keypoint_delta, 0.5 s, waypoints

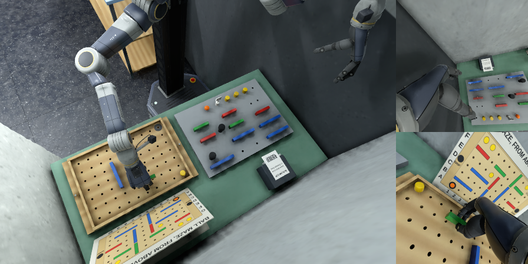R -133 964 174, 0 100 0, 49 0 -87, 9, tips 15 35 124, 24 59 125, 6 58 125, -10 43 56, -22 41 51. L 472 571 483, -41 91 5, -68 -34 65, 96, tips 15 12 123, 21 -106 124, 4 -106 125, -13 -107 122, -28 -104 102. Base. Camera 1035, 8 92 38, 100 -8 0

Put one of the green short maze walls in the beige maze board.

R501500502504499492496499507t502518494i498492497m499491496r500500500l500500500 L500500500500500500500500500 B500500500
